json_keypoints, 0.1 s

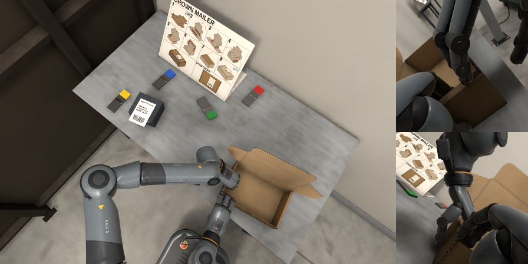R 427 90 872, 53 4 -84, 84 2 54, 54, tips 17 13 123, 27 86 125, 6 81 124, -16 81 121. L 515 105 825, 1 0 -100, -2 100 0, 3, tips 17 -41 121, 25 -60 124, 6 -61 124, -14 -61 120. Base. Camera 360 163 1827, 28 14 -95, 49 -87 1
{"right": {"points": [362.4, 85.3, 973.7, 395.2, 89.0, 852.5, 457.9, 90.4, 892.2], "thumb": [16.8, 12.5, 123.3], "index": [27.1, 86.0, 124.6], "middle": [5.6, 80.6, 124.0], "ring": [-15.6, 81.1, 121.1]}, "left": {"points": [512.9, 104.4, 945.5, 514.3, 116.5, 825.5, 514.8, 93.3, 825.4], "thumb": [16.8, -40.7, 121.1], "index": [24.7, -60.1, 124.0], "middle": [5.6, -60.8, 123.9], "ring": [-13.9, -61.3, 119.8]}, "base": [0.0, 0.0, 0.000]}

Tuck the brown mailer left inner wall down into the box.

{"right": {"points": [365.1, 85.5, 973.1, 404.8, 89.3, 856.4, 453.1, 90.5, 886.8], "thumb": [16.9, 12.6, 123.4], "index": [26.1, 74.0, 124.6], "ring": [-15.5, 80.7, 121.0]}, "left": {"points": [515.2, 104.6, 944.4, 516.6, 115.3, 824.5, 517.0, 94.8, 824.4], "thumb": [24.3, -70.7, 105.0], "index": [23.7, -42.0, 116.7], "middle": [5.6, -51.1, 119.8], "ring": [-13.9, -57.6, 119.0]}}
